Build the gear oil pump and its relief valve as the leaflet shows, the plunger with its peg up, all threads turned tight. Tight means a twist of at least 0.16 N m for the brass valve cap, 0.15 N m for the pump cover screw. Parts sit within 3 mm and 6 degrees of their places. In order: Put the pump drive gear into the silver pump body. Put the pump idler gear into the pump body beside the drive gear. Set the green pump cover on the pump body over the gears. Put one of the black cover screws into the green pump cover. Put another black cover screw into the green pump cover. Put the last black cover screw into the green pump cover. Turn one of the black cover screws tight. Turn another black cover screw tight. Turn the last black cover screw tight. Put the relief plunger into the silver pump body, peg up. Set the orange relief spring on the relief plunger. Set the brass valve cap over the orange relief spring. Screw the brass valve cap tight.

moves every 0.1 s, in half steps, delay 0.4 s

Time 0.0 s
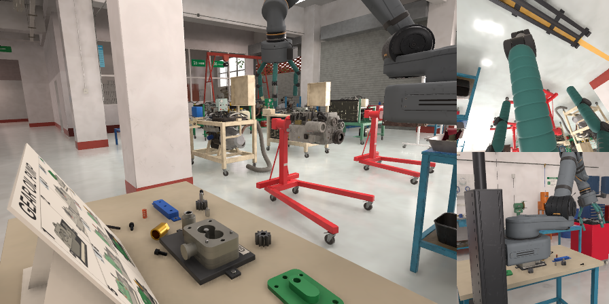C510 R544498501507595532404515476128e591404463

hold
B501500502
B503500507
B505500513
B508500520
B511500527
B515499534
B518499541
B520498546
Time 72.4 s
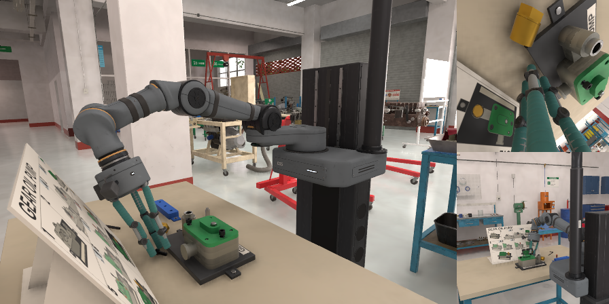C510 R459576390540591490564479574023e474496434

R500504500500500500490
R500502500500500500492
hold
hold
hold
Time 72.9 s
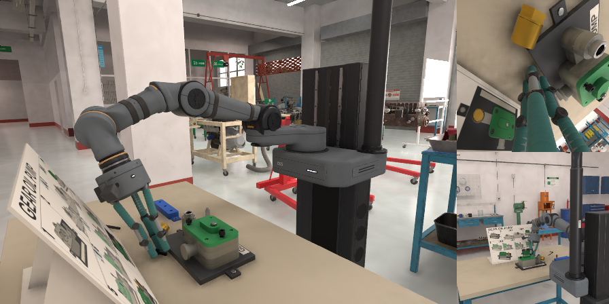C510 R459577390540591490565480573017e474496435

R502500499500500500490
hold
hold
hold
R498486501
R498468501
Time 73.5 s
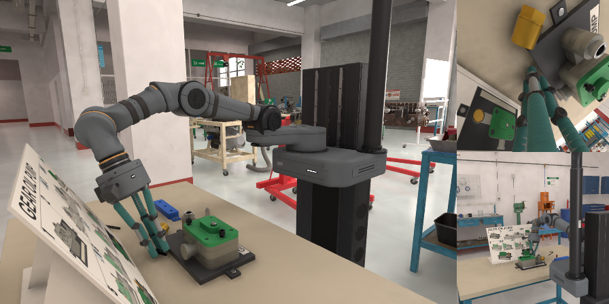C510 R459577390540591490565480573016e474496435

R500442500
R504420499
R517404510502496499500
R535400523502494499500
R567430542502490499500
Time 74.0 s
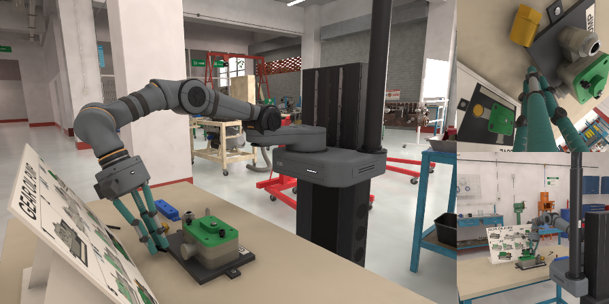C510 R459574391540591490565480573016e474494435

R593470560502486499500e557422562
R603506567500484497500e558440567
R602528568500484497500
R599544565500484497500
R598550564502484499500
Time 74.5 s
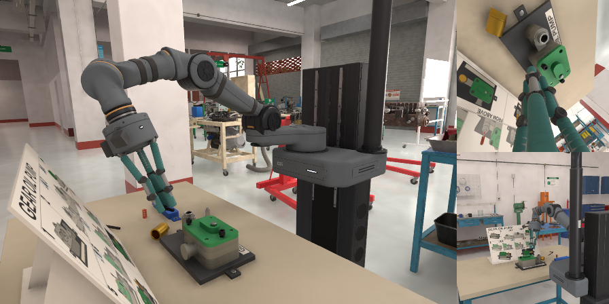C510 R467551395539592492562480576016e482476441

R593558560502486499500
R583562553500488497500
R559564538500490497500
R535560523500494500500
R516548511
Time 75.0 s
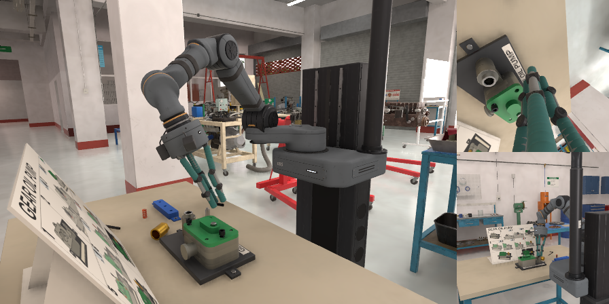C510 R494559413540591497550480584016e497464456

R504532505500500500500e496520498
R500516500
R500504500500500500510
R500500500500500500508
hold
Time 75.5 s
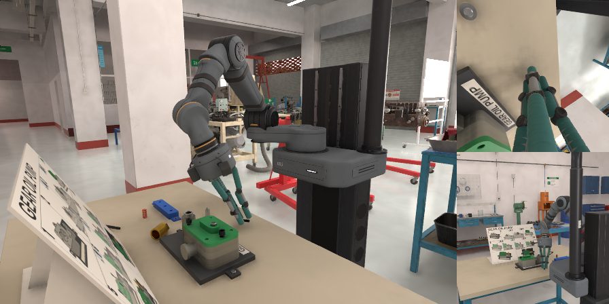C510 R508575422541591501544480588016e500465456

hold
hold
hold
R496488498500500497515
R489474496500500493500
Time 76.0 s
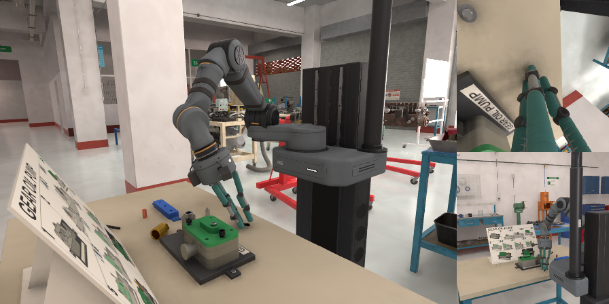C510 R508577422542591501543479588023e500467456

R476462488500498477500
R464460482501498464500
R466478481500498467500
R479496488500498477500
R492500496
R499500498500500497500
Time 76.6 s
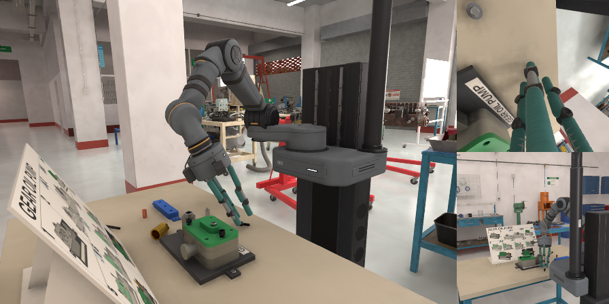C510 R506572421548588501541476588037e496468455

hold
hold
R509506506500502500484
R520512513500504500500
R529520518500504500500
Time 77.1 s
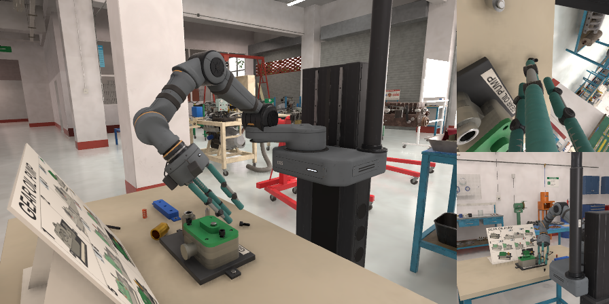C510 R500569419563578503535469588039e486476451

R530528520500504500500
R522530513500504500500
R509524506
R501512502
hold
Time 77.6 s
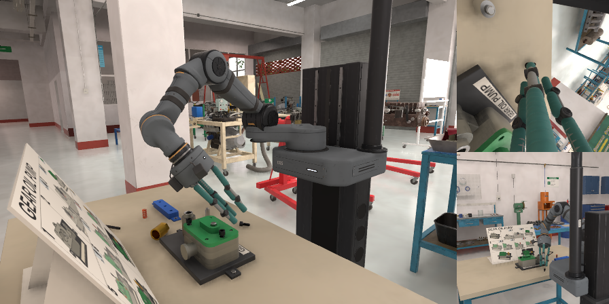C510 R504572421563578501537468587027e487475452

hold
R500502500500500500490
R500502500500500500490
R500502500500500500490
R500500500500500500492
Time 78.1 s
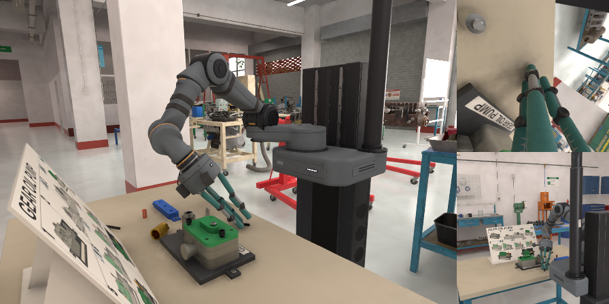C510 R507576423563577500538468587023e488476453

R500500500
hold
hold
R500500500500500500490
hold
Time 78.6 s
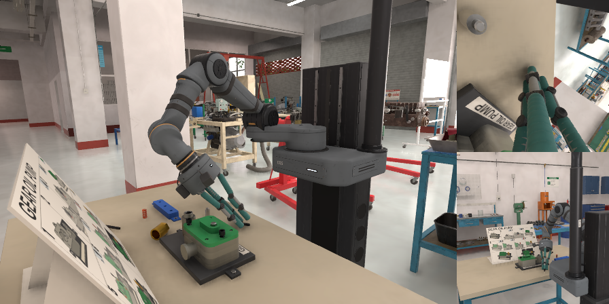C510 R507577423563577500538469587016e487476453

hold
R499488498497498502500
R496476495491494504500
R490472490480488513500
R485472484467478520500
R480470480458470527500
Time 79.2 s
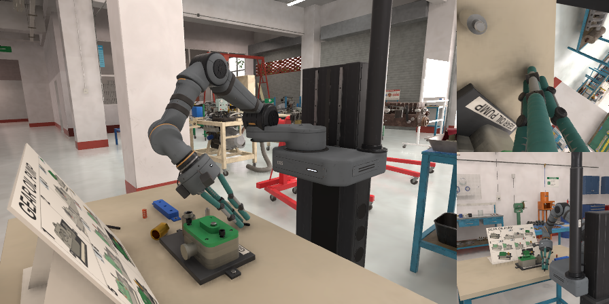C510 R507577423563577500538469587016e487476453

R476468475450464533500
R475468474449460539500
R474468475451460542500e553464560
R472468473454460545500e552472559
R472466473456458548500e549476555
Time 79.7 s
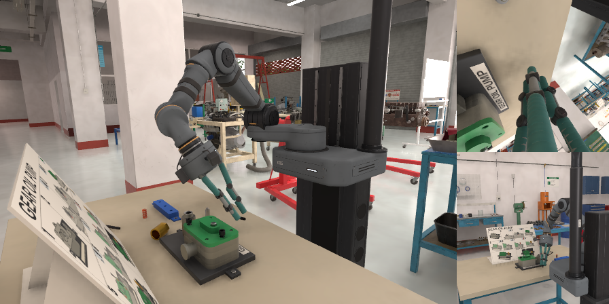C510 R504569419552585490526495596016e494467460

R475466474461458552500
R475466474464458552500
R474466475467460555500
R474468475469462556500
R478480477476466551500
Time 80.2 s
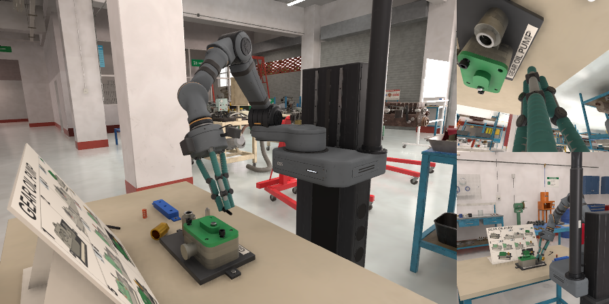C510 R497562413527590467485538591016e508458475

R481496482483474543500
R489512488489486526500e517518502
R496522495494494509500e501516494
R499518498e496510495
hold
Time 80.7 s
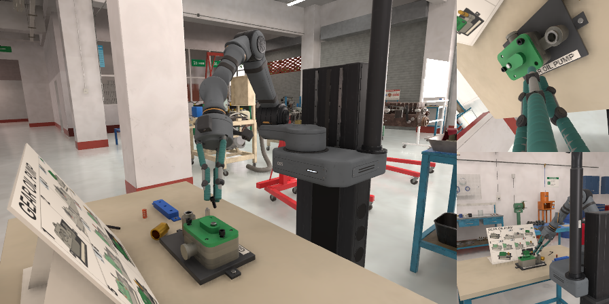C510 R490553405497582443430539560016e520456485

hold
R500500500500500500500
hold
hold
R499504498
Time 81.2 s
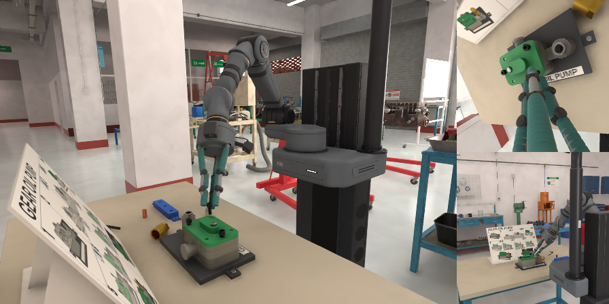C510 R489556404492578438422533553016e522459485

R497508500500500503500
R497510500
R500510500e492500493
R502512499e491502492
R499512498
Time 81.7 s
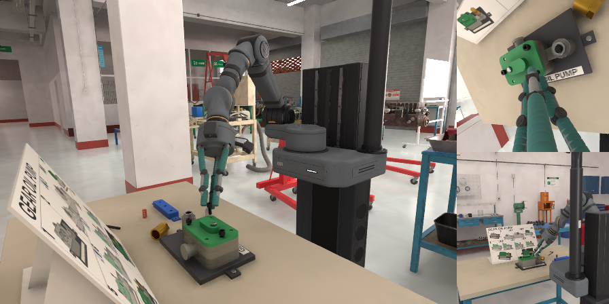C510 R488556403492578438422533553016e522459484

R500510500
R501508502
R500506500
hold
hold
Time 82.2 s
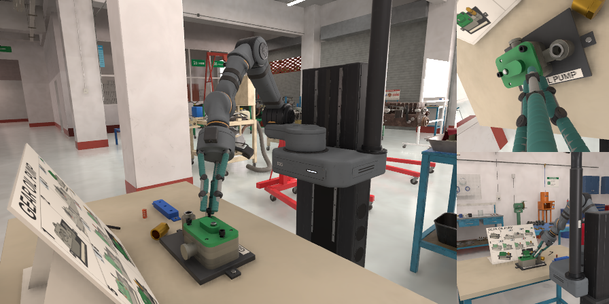C510 R488559403491578438421532552016e521461483

R500500500500500500510
R500500500500500500509
hold
R500502500
hold
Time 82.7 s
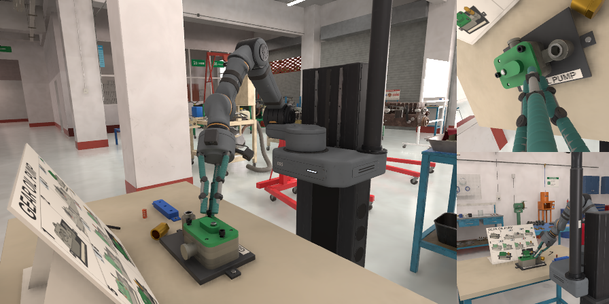C510 R488560403491578438421532552016e521462483

hold
hold
R498490501503500498475
R500482503509502496500
R496484505517506492500
R495490506523508490500
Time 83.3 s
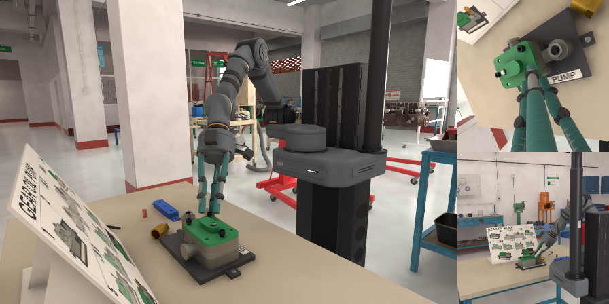C510 R488560403491578438421532552025e521462483

R495494504526508491500
R496496505528510491500
R497498510534512492500
R497498512538514491500
R492498513538516491500
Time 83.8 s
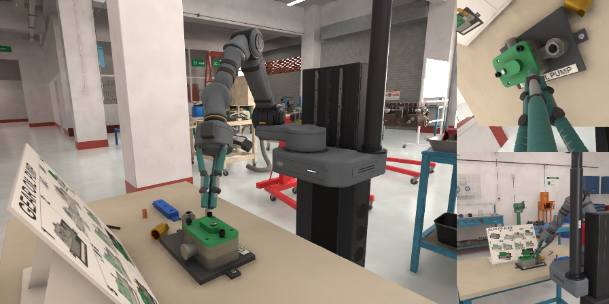C510 R488557405493584447425531558005e516453479

R489498516542516493500
R490500517542516493500
R493504510535514496500
R495508506522510499500
R496506505510504500500
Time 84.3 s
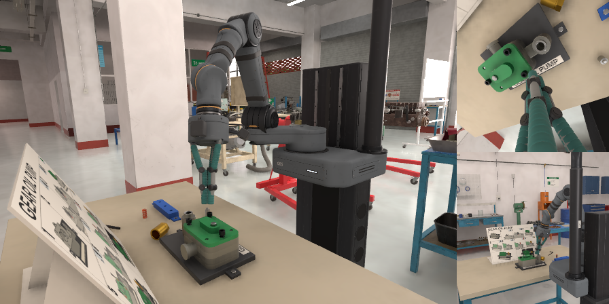C510 R487556407498597474434518573002e514448465

R500502503
hold
hold
hold
R500508500
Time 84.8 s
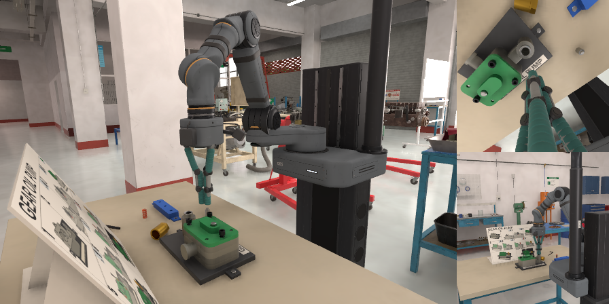C510 R485557410500600500442500582002e511451452

R500518500
R502524499
R502522496
R500512483
R500502467
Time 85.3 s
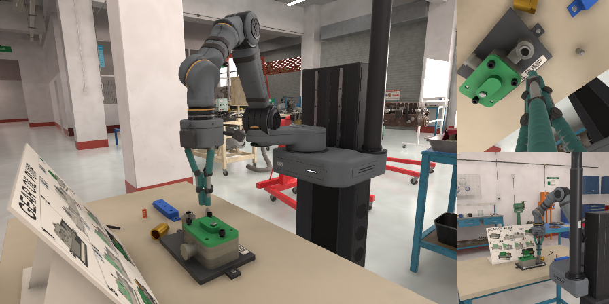C510 R485557410500600500442500581002e511451452

R513500468
R530500473
R541500464
R546498458
R538500484
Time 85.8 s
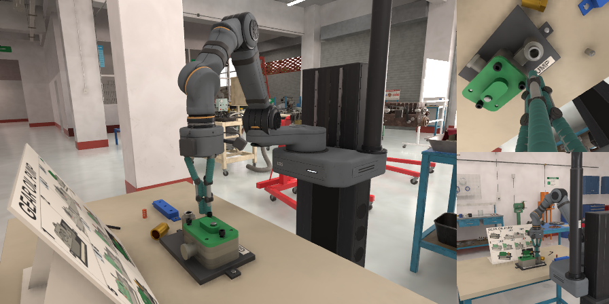C510 R486561406500600500442500581002e509453448

R517498512
R472500546
R431498547
R441500515
R478502477
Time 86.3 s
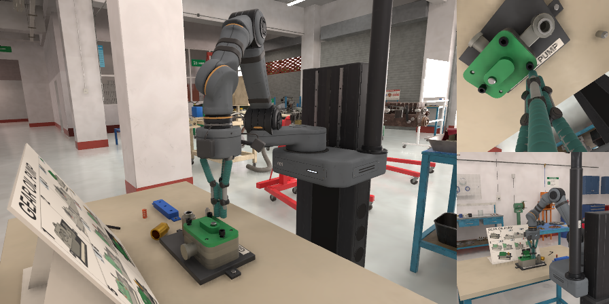C510 R495562402500600500442500581002e514452444

R513500465
R533500470
R546500465
R547498457e520502487
R538498484
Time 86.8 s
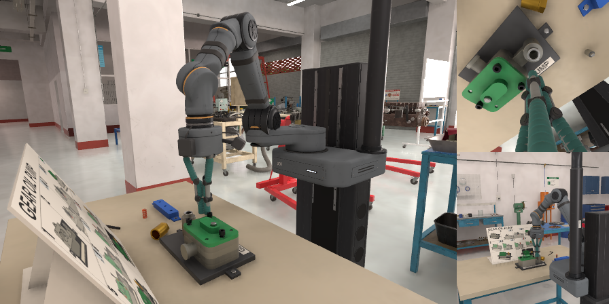C510 R485562407501600499442501581002e509453448

R515500516
R472498549
R433498548
R441502512
R476502475
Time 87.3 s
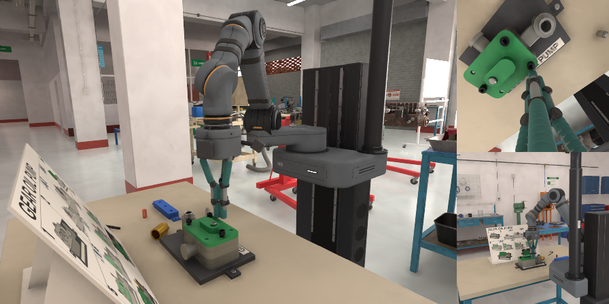C510 R495562402500600501442499581002e514453445

R513500465
R533500470
R546500465
R547500457
R540500483
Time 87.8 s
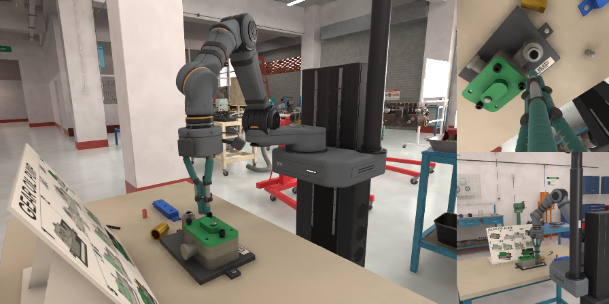C510 R485562405501600500442500582002e509453448

R517498512
R472500546
R431498547
R442502513
R478502477
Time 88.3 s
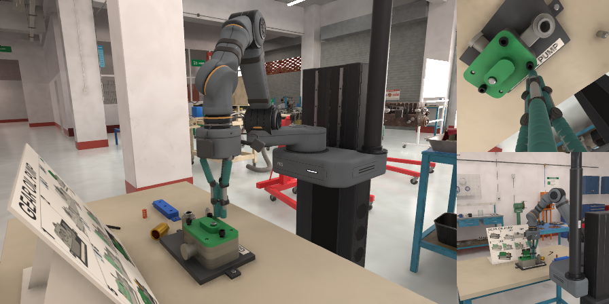C510 R495562402500600500442500581002e514452445

R513500465
R533498470
R546500465
R547498457
R540500483
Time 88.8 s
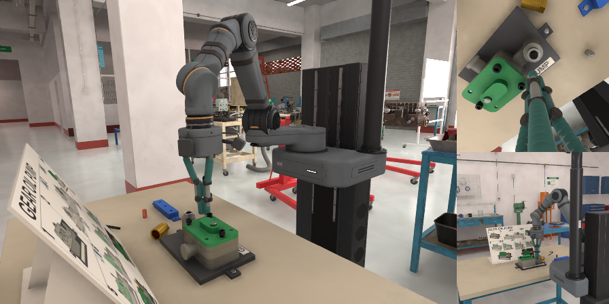C510 R485562405501600500442501581002e509453448

R517500512
R471500544
R433498543
R443500511
R476502475
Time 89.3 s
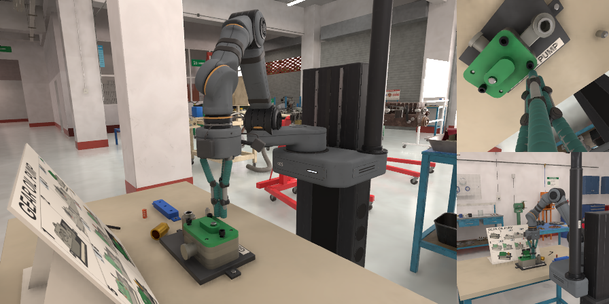C510 R495562402500600500442500581002e514452444

R510500467
R526500475
R543500470
R551500464
R535498483
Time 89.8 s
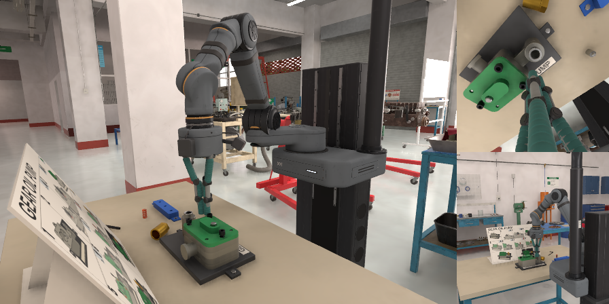C510 R485562405501600501442500582002e509453448

R520498507
R478500537
R442498539
R449502509
R478502474
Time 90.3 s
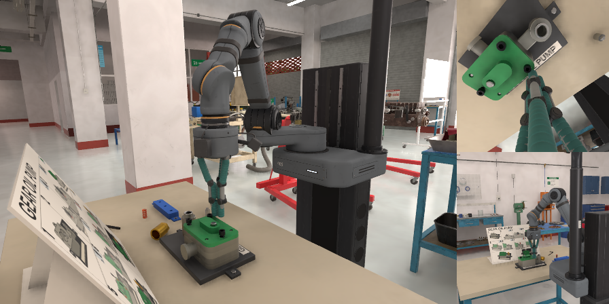C510 R494562403500600500442500581002e513452445

R510500467
R526498478
R526500481
hold
R503500480
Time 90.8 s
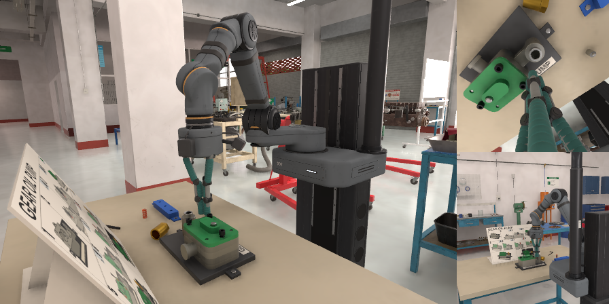C510 R485562406501600500442501581002e509453447

hold
R492498489
R496498488
R508498481
R522498476
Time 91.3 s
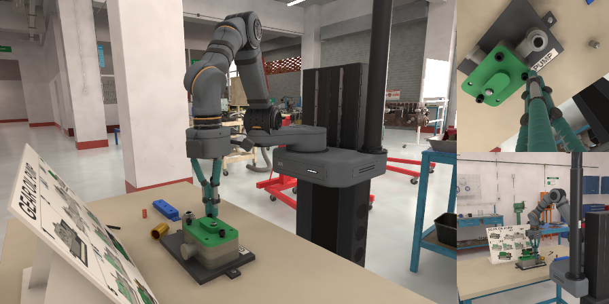C510 R490562404501600501442499581002e511453445

R532498489
R528498507
R483498530
R452500536
R464500519
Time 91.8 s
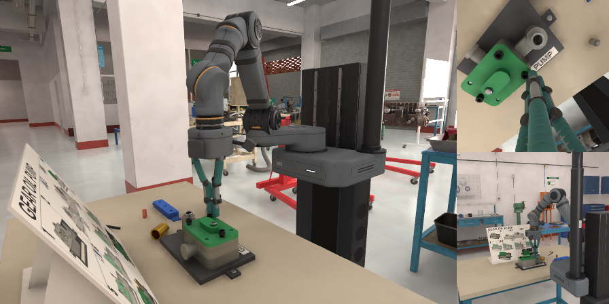C510 R492562404501600501443499582002e512453445

hold
hold
hold
hold
R491500504
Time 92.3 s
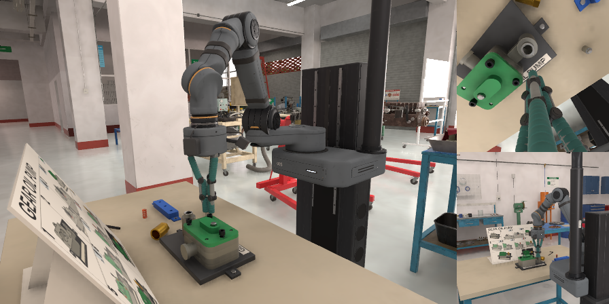C510 R487562408501600499442501581002e510452450

R484500505
R484500489
R491502472
R509502468
R523500478
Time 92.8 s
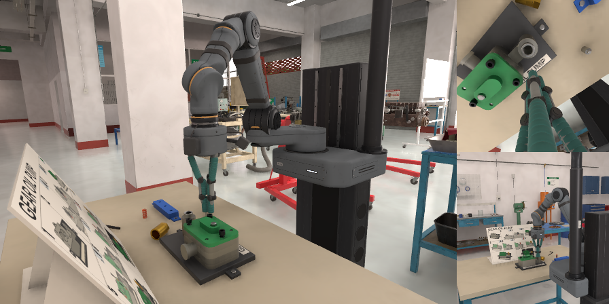C510 R486561409500600500442500581002e510452450

R525500484
R525500484
hold
hold
hold
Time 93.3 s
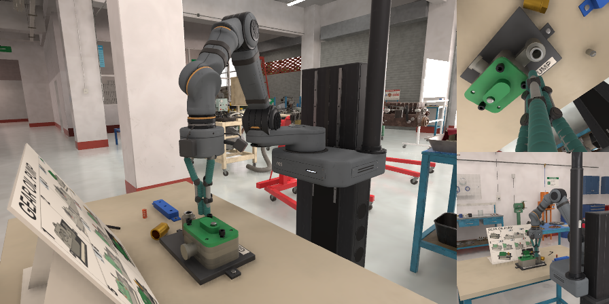C510 R485562405499600501443499582002e510453446

R525494496
R526490505498498497518
R526480498
R522474486499496496500
R500486473499486496500
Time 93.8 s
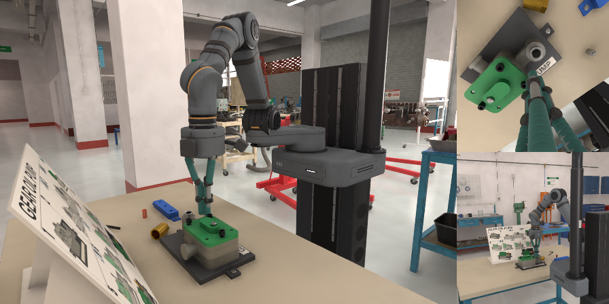C510 R485562405498600501443498582002e510453446

R490502473500478497500
R494512482499478498500
R501516494499484498500
R500514500
R500510500
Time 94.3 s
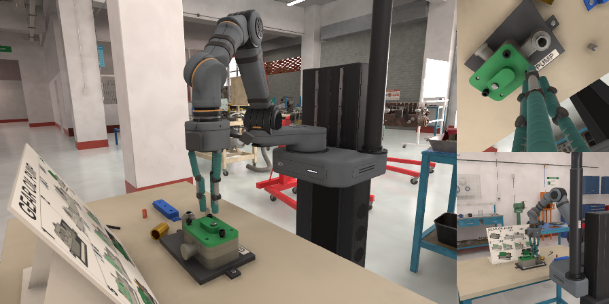C510 R488558402500600500437500578020e512452446

R500506500
hold
hold
R500500500500500500480
hold
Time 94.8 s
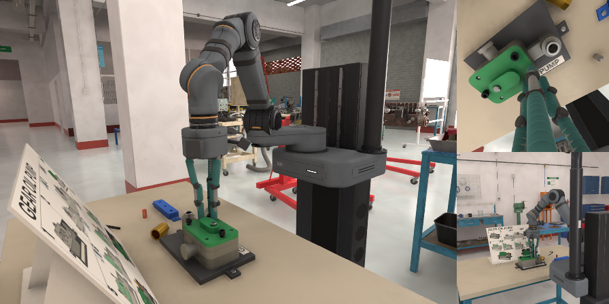C510 R487561400501600500430500571020e510454443

hold
hold
hold
hold
hold
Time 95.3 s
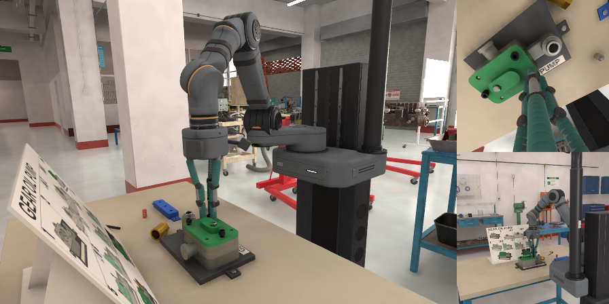C510 R488561400501600500430500572013e510454443

hold
R498498501500508503500
R498498501501516502500
R498498501500518500500
R500500500500496500500
